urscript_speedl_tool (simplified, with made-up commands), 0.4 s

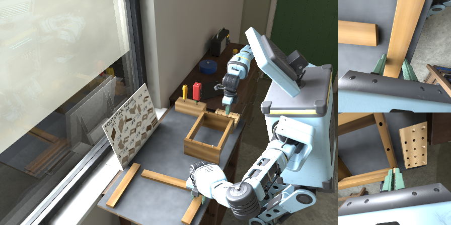R 298 1080 1348, 0 100 0, 45 0 89, 6. L 97 1217 859, 0 100 0, 87 0 -49, 41. Base. Camera 2078, -2 62 78, 100 4 0

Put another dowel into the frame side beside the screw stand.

right: speedl(in_tool([-0.002, -0.005, 0.004, -0.01, 0.00, 0.00]), a=5)
right: rq_move(255)
left: speedl(in_tool([0.000, 0.000, 0.000, 0.00, 0.00, 0.00]), a=5)
left: rq_move(182)
set_base([0.000, 0.000, 0.000])
